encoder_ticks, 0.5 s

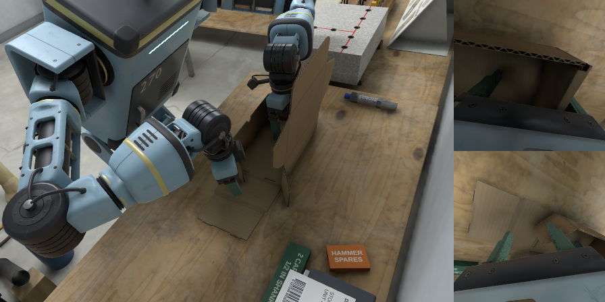R joints 103 55 -78 126 85 -81 33, 418 -184 57, 2 23 -97, -59 79 17, 72. L joints 107 28 -89 112 74 -89 78, 448 79 16, 7 0 -100, 10 100 1, 108. Torso joints 367. Base. Camera 726 -613 658, -42 58 -70, 87 47 -14
3218,2676,1165,3478,3014,1123,2420,72,3269,2364,1035,3319,2888,1033,2938,108,367,0,0,2048

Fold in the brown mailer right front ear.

3221,2575,1156,3447,3020,1116,2839,72,3267,2350,1019,3307,2877,1022,2945,110,366,0,0,2048
